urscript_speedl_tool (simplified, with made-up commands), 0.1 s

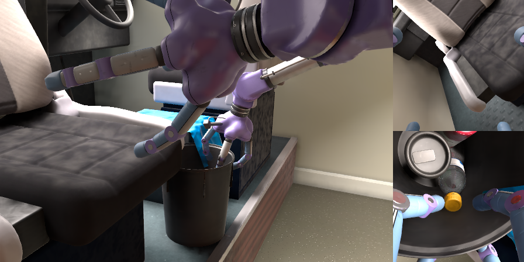R 93 485 1233, -24 95 18, 25 -11 96, 62, tips 0 -41 179, 41 0 179, 0 41 179, -41 0 179. L -96 83 535, -82 29 49, 52 2 85, 195, tips 0 110 179, 110 0 179, 0 -110 179, -110 0 179. Camera 713, 0 30 95, 100 -1 0

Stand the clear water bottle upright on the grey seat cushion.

right: speedl(in_tool([-0.004, 0.007, 0.013, 0.00, 0.00, 0.00]), a=5)
right: rq_move(174)
right: set_thumb([0.000, 0.000, 0.000])
right: set_index([0.000, 0.000, 0.000])
right: set_middle([0.000, 0.000, 0.000])
right: set_ring([0.000, 0.000, 0.000])
left: speedl(in_tool([0.000, 0.000, 0.000, 0.00, 0.00, 0.00]), a=5)
left: rq_move(0)
left: set_thumb([0.000, 0.000, 0.000])
left: set_index([0.000, 0.000, 0.000])
left: set_middle([0.000, 0.000, 0.000])
left: set_ring([0.000, 0.000, 0.000])
